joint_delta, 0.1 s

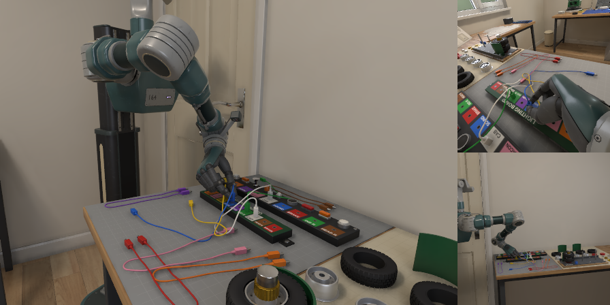R joints 94 17 -131 118 -124 106 41, 472 -125 43, 68 -10 -72, -13 -99 1, 0, tips 16 38 124, 17 57 125, 7 45 63, -10 43 56, -22 42 51. Torso joints 639. Base. Camera 810 -708 293, -50 84 -21, 86 52 3

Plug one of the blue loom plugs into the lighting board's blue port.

R499500498498499497499500t501523490i503476489m500500500r500500500l500500500 B500500500
